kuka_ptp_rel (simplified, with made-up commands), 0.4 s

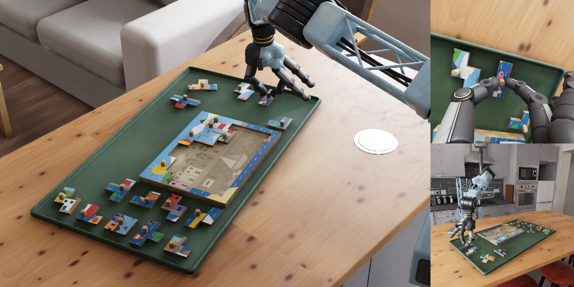R joints 15 76 -47 60 45 57 114, 755 -547 39, -4 -14 -99, -98 -17 7, 9, tips 0 -17 176, 30 122 159, 0 15 178, -30 120 161. Torso joints 724. Base. Camera 73 1161 1160, 37 -73 -58, -90 -44 -3

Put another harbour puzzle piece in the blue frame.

PTP_REL {A1 -0.26, A2 -1.03, A3 -0.26, A4 0.42, A5 -0.41, A6 0.64, A7 0.02}
GRIP(5.4)
SET_index({index_x 0.0, index_y -1.8, index_z 0.7})
SET_ring({ring_x 0.0, ring_y -0.2, ring_z 1.2})
